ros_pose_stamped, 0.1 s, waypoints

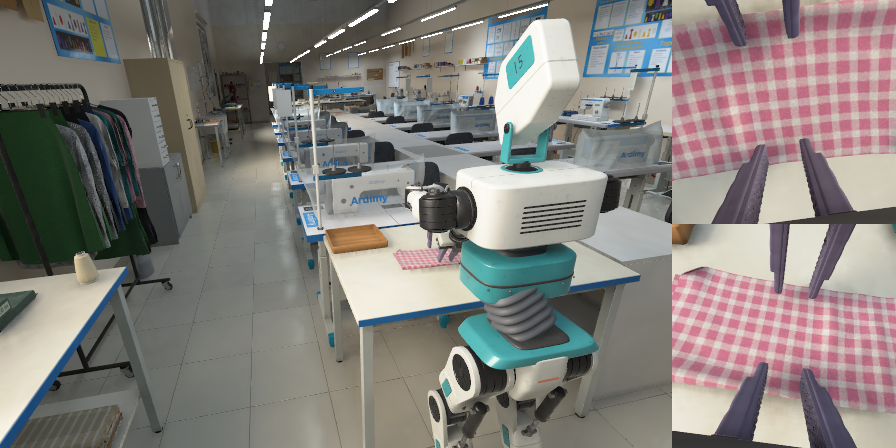R 465 -12 35, 57 -5 -82, -9 -100 0, 37. L 595 -26 36, 10 -1 -100, 10 100 0, 37. Base. Camera -775 651 743, 91 -16 -37, -19 -98 -5
right_pose: {position: {x: 0.4652, y: -0.0122, z: 0.0349}, orientation: {x: 0.953, y: -0.045, z: 0.298, w: 0.013}}
right_gripper: {position: 0.0370}
left_pose: {position: {x: 0.5951, y: -0.0261, z: 0.0361}, orientation: {x: 0.049, y: 0.998, z: -0.003, w: 0.049}}
left_gripper: {position: 0.0368}
base: {forward: 0.0000, left: 0.0000, turn_left: 0.000}

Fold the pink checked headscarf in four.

right_pose: {position: {x: 0.4651, y: -0.0121, z: 0.0215}, orientation: {x: 0.953, y: -0.049, z: 0.298, w: 0.014}}
left_pose: {position: {x: 0.5953, y: -0.0257, z: 0.0223}, orientation: {x: 0.044, y: 0.998, z: -0.004, w: 0.050}}
base: {forward: 0.0002, left: 0.0000, turn_left: 0.000}
